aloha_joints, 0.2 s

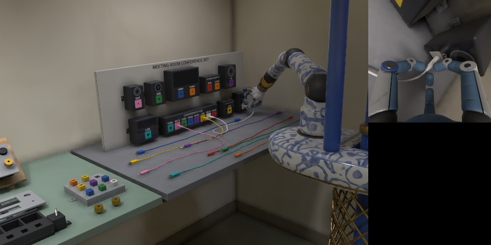R joints 44 70 8 48 32 34 -4, 705 -414 48, 65 -3 -76, 35 -88 33, 19, tips 0 -18 133, 14 8 132, -15 9 132. Torso joints 513. Base. Camera -556 1263 526, 71 -65 -26, -69 -73 -5
[0.762, 1.215, 0.146, 0.845, 0.562, 0.595, -0.064, 0.13, 0.000, -0.018, 0.133, 0.014, 0.008, 0.132, -0.015, 0.009, 0.132, 0.513, 0.000, 0.000, 0.000]

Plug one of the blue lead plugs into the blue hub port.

[0.777, 1.125, 0.149, 0.978, 0.575, 0.542, -0.060, 0.14, 0.000, -0.018, 0.133, 0.015, 0.009, 0.132, -0.015, 0.009, 0.133, 0.513, 0.000, 0.000, 0.000]
